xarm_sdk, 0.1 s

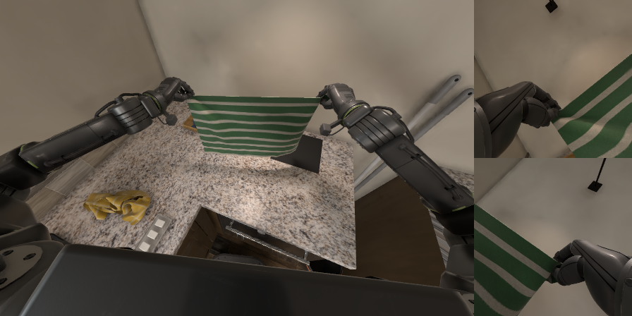R 573 -203 1309, 67 15 -73, 72 10 68, 0, tips 9 47 99, 19 41 104, 3 51 106, -10 41 102, -23 43 92. L 574 209 1302, 63 -30 -72, -73 10 -68, 0, tips 14 -45 101, 20 -48 107, 3 -45 105, -10 -39 102, -23 -41 92. Base. Head 6 54. Camera 127 8 1605, 58 6 -81, 10 -100 0
right.set_servo_cartesian([573.3, -202.6, 1308.9, 137.0, -2.3, 100.3])
right.set_gripper_position(0)
right.move_thumb(8.5, 47.3, 98.6)
right.move_index(18.8, 40.9, 103.5)
right.move_middle(3.4, 51.0, 106.2)
right.move_ring(-10.2, 41.3, 101.9)
right.move_little(-23.4, 42.7, 92.2)
left.set_servo_cartesian([573.8, 208.6, 1301.8, -136.5, -8.8, -106.3])
left.set_gripper_position(0)
left.move_thumb(14.3, -44.6, 100.9)
left.move_index(19.6, -48.3, 106.6)
left.move_middle(3.4, -44.6, 105.0)
left.move_ring(-10.4, -39.2, 102.4)
left.move_little(-23.1, -40.8, 91.8)
base.move(0.0, 0.0, 0.0)
head.move(5.7, 54.3)

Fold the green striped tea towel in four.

right.set_servo_cartesian([575.5, -203.0, 1308.1, 136.9, -2.3, 100.3])
right.move_thumb(16.6, 66.0, 85.8)
right.move_index(15.8, 27.3, 96.2)
right.move_middle(4.1, 38.0, 100.2)
right.move_ring(-10.2, 41.2, 101.9)
right.move_little(-23.2, 43.5, 92.2)
left.set_servo_cartesian([576.0, 208.7, 1300.9, -136.5, -8.7, -106.2])
left.move_thumb(17.8, -67.5, 84.9)
left.move_index(16.3, -25.3, 95.9)
left.move_middle(3.6, -35.6, 100.7)
left.move_ring(-10.4, -39.1, 102.4)
left.move_little(-23.0, -40.7, 91.8)
base.move(-12.9, 1.5, -0.8)
